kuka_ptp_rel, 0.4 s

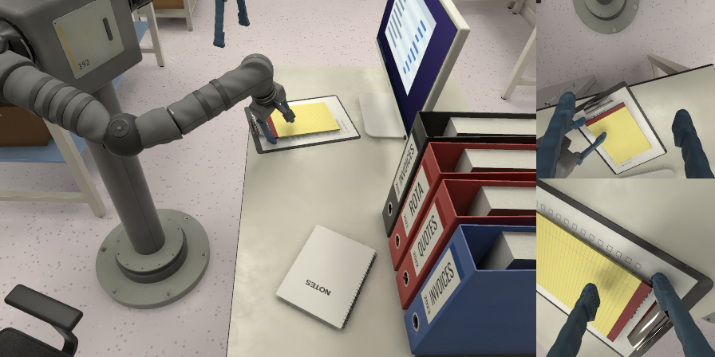R joints 71 -3 -67 67 -141 97 45, 578 184 38, 7 39 -92, -18 -90 -40, 70. L joints 120 58 -91 123 -108 127 -154, 380 250 257, 0 0 -100, -6 100 0, 124. Camera 1002 -607 785, -34 59 -73, 86 51 0

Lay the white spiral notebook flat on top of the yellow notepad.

R: PTP_REL {A1 2.24, A2 -1.74, A3 -2.46, A4 -2.89, A5 -0.03, A6 2.80, A7 -0.76}
R: GRIP(84.2)
